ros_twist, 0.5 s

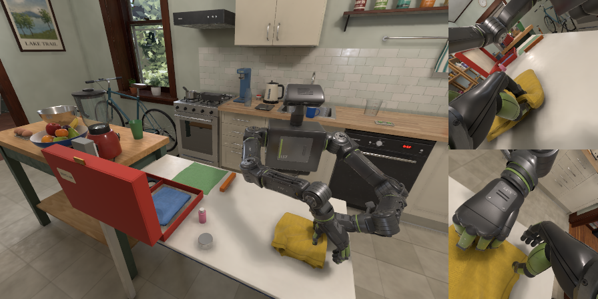R 574 60 863, -6 -17 -98, 32 93 -18, 51, tips 15 14 124, 21 80 125, 4 80 125, -13 80 122, -28 82 109. L 461 75 826, -13 -36 -93, 31 87 -38, 3, tips 15 -35 124, 21 -52 126, 6 -52 126, -13 -45 120, -28 -49 109. Base. Camera 1088 -211 1469, -88 -14 -45, -17 99 1

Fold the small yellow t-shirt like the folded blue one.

right_twist: {linear: {x: -0.002, y: 0.004, z: -0.053}, angular: {x: 0.00, y: 0.00, z: 0.00}}
right_gripper: {position: 0.050}
right_thumb: {thumb_x: 0.000, thumb_y: 0.000, thumb_z: 0.000}
right_index: {index_x: 0.000, index_y: 0.000, index_z: 0.000}
right_middle: {middle_x: 0.000, middle_y: 0.000, middle_z: 0.000}
right_ring: {ring_x: 0.000, ring_y: 0.000, ring_z: 0.000}
right_little: {little_x: 0.000, little_y: 0.000, little_z: 0.000}
left_twist: {linear: {x: 0.000, y: 0.000, z: 0.000}, angular: {x: 0.00, y: 0.00, z: 0.00}}
left_gripper: {position: 0.000}
left_thumb: {thumb_x: 0.000, thumb_y: 0.000, thumb_z: 0.000}
left_index: {index_x: 0.000, index_y: 0.000, index_z: 0.000}
left_middle: {middle_x: 0.000, middle_y: 0.000, middle_z: 0.000}
left_ring: {ring_x: 0.000, ring_y: 0.000, ring_z: 0.000}
left_little: {little_x: 0.000, little_y: 0.000, little_z: 0.000}
cmd_vel: {linear: {x: 0.000, y: 0.000}, angular: {z: 0.000}}
